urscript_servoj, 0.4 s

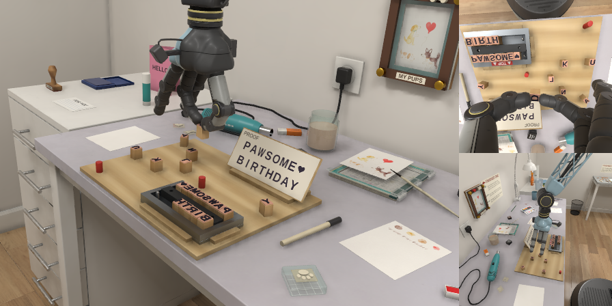R joints 35 34 29 119 -28 33 -67, 611 -110 122, 1 1 -100, 16 99 1, 12, tips 0 -20 158, 30 111 168, 0 16 160, -30 113 167. Torso joints 477. Base. Camera 75 -712 399, 66 65 -38, 72 -70 5
servoj([0.6183, 0.5887, 0.5068, 2.0817, -0.4963, 0.5811, -1.1750])
rq_move(234)
set_thumb([0.000, -0.020, 0.158])
set_index([0.030, 0.111, 0.168])
set_middle([0.000, 0.016, 0.160])
set_ring([-0.030, 0.113, 0.167])
set_torso([0.477])
set_base([0.000, 0.000, 0.0000])

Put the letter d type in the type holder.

servoj([0.5502, 0.5090, 0.2989, 2.2065, -0.3128, 0.4646, -0.6552])
rq_move(255)
set_thumb([0.000, -0.018, 0.157])
set_index([0.030, 0.111, 0.167])
set_middle([0.000, 0.013, 0.158])
set_ring([-0.030, 0.117, 0.164])
set_base([0.000, 0.000, 0.0001])
